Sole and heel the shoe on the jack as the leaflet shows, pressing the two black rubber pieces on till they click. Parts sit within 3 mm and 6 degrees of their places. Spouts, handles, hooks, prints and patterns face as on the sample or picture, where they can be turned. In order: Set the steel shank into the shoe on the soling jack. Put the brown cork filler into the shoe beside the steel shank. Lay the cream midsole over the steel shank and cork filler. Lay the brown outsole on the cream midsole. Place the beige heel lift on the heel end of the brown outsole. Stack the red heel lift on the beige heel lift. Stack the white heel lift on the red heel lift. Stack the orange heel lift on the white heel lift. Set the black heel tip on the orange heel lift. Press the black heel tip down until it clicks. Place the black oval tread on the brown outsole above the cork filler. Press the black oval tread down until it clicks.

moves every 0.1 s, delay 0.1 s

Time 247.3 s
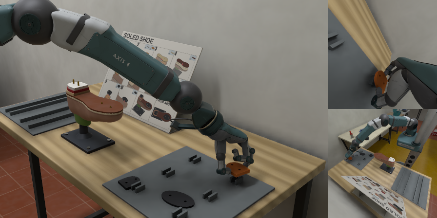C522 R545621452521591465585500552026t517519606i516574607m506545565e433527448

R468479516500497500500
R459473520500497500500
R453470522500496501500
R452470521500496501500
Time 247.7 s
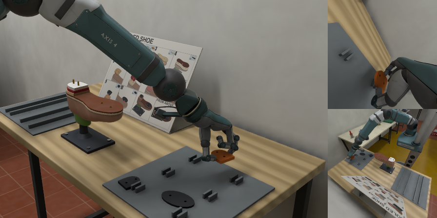C522 R532612458524591466583499555025t517519606i516574607m506545564e426506451

R452471520500496501500
R452471518500496501500
R452470517500496501500
R451470516500496501500
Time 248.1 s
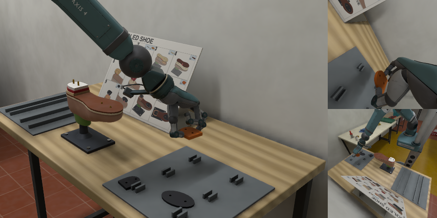C522 R512600466525591467580500560025t517519606i516574607m506544564e412488454

R452470515500496501500
R452471514500496501500
R452471512500496501500
R453471510500496501500t499503499
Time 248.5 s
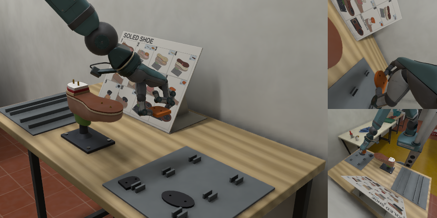C522 R492588472527591469576500565025t517519606i516574607m506544564e395474454

R461476508500497501500
R472483506500498501500
R486491503
R495497501
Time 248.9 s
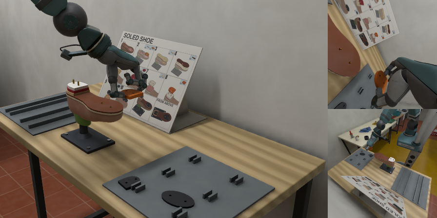C522 R478579475528591470573500568025t516519606i516574607m506544564e383468453

hold
hold
R500500500500500500500 B499500500
B493500500
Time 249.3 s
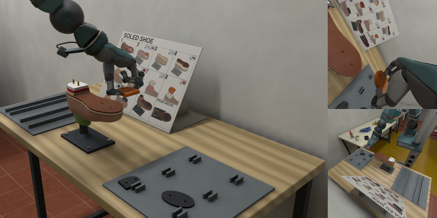C522 R478579475528591470573500568025t516519606i516574607m506544564e383468453

B481500500
B466500500
B453500500
B444500500
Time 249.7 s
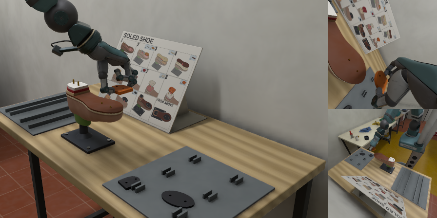C522 R469579483528591470573500568025t516519606i516574607m506544564e375468461

R500499500 B438500500
B435500501
B435500501
B439500501
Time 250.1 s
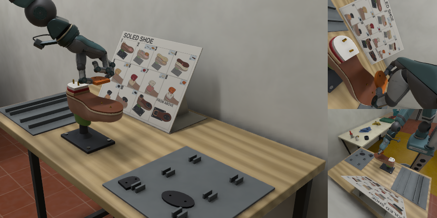C522 R451579502528591470573500568025t516519606i516574607m506544564e357468480

B447500500
B458500500
B471500500
B485500500
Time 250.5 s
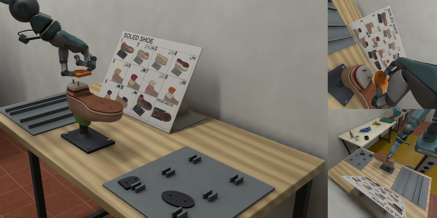C522 R439579516528591470573500568025t516519606i516574607m506544564e344468493

hold
hold
hold
hold
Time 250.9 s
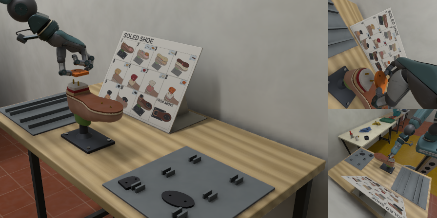C522 R438579516528591470573500568025t516519606i516574607m506544564e343468494

hold
R500500500
hold
hold
R497505503
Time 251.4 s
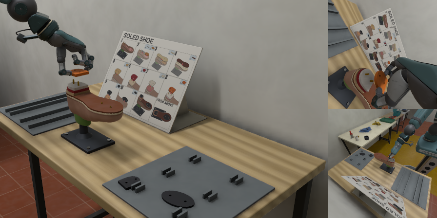C522 R438579516528591470573500568025t516519606i516574607m506544564e343468494

R494510505500499501500
R494512505
R496509503500500501500
R497505502
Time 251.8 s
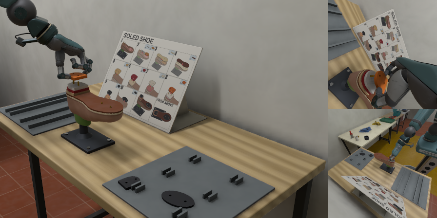C522 R436583518527592471573501569025t516519606i516574607m506544564e345469495

hold
R499500500500500500500
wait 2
R501501500
R501503500
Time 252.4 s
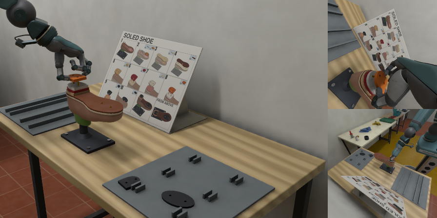C522 R436583518527592471573501569025t516519606i516574607m506544564e345469495

R501504499
R500504499
R500503500
R500503500
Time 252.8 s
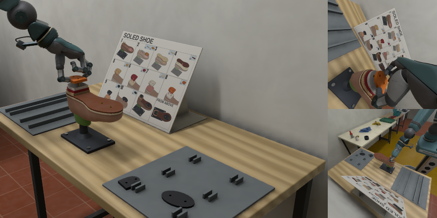C522 R436585518527592471573501569025t516519606i516574607m506544564e347469495

R500502500
hold
hold
R500503500500500499500
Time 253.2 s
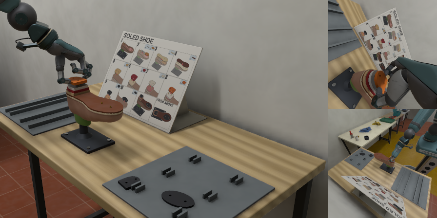C522 R436586518527592471573501569025t516519606i516574607m506544564e347470496

R500506500
hold
R500502500
hold
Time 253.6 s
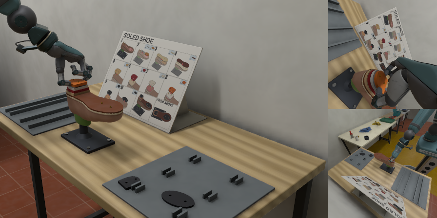C522 R436587518527592471573500569025t516519606i516574607m506544564e348470496

hold
Rt499501500i500498500
Rt499500500i500499500
Rt499498501i500502500
Rt499496501i499503499
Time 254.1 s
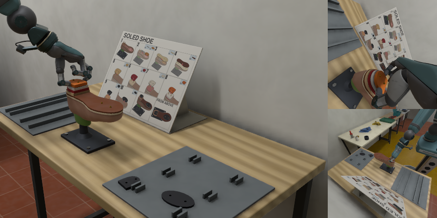C522 R436587518527592471573500569027t516518607i516575608m506544564e348470496

Ri500503500
Rt500499500m500500501
Ri500501501m500499505
Rt501500500m500500506
Rm500500506
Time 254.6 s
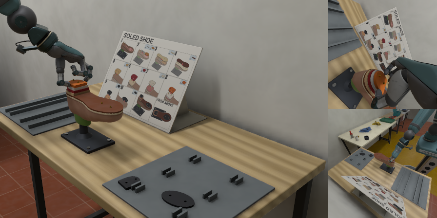C522 R436587518527592471573500569030t516516607i516578608m506544567e348470496

Rm500500505
hold
hold
Rm500500501
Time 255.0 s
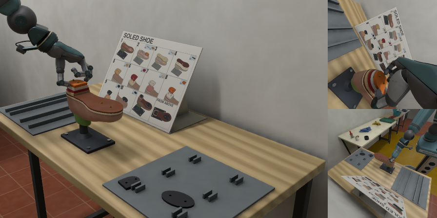C522 R436587518527592471573500569031t516515608i516578608m506544574e348470496

hold
R500497500
R499492500
R499488500
R500487500
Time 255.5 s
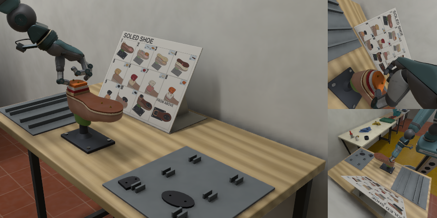C522 R436585518527592471573500569031t516515608i516578608m506544574e346469495

R503488498501501500500
R507490495502504500500
R512489489504508501500
R519485483507512501500
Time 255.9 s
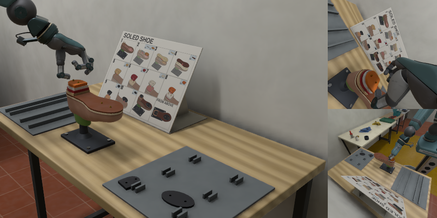C522 R438580516525593472576499565031t516515608i516578608m506544574e345468494

R520484482507513501500
R516487485506510501500
R510492490503507501500
hold
